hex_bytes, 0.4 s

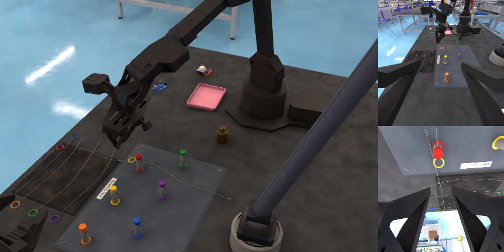R -159 599 720, -30 95 11, -40 -2 -92, 34. L -260 498 425, 36 35 87, 91 6 -41, 66. Camera 677, 0 61 79, 100 0 0

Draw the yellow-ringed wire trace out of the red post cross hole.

8827DC7D183F7FD82D7BB800800800800800800000
